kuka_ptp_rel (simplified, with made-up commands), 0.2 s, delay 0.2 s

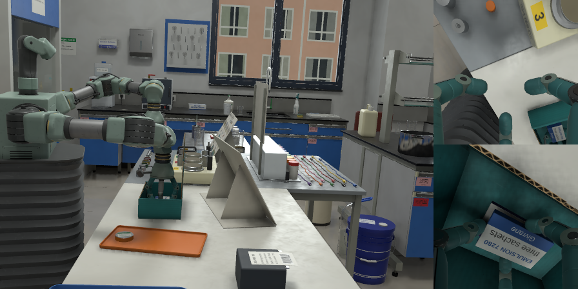R joints 92 26 -104 99 -118 92 147, 495 -102 887, 0 0 -100, 20 98 0, 58, tips 0 -37 145, 33 18 145, -32 18 146. L joints 113 47 -107 99 -108 106 11, 501 270 1038, 0 0 -100, 100 -8 0, 52, tips 0 34 135, 29 -17 135, -29 -17 135. Torso joints 357. Base. Camera 278 -1675 1389, 25 95 -17, 97 -25 5

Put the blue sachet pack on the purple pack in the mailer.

R: PTP_REL {A1 0.01, A2 0.09, A3 0.01, A4 0.02, A5 0.00, A6 0.02, A7 -0.08}
R: GRIP(43.8)
L: GRIP(51.6)
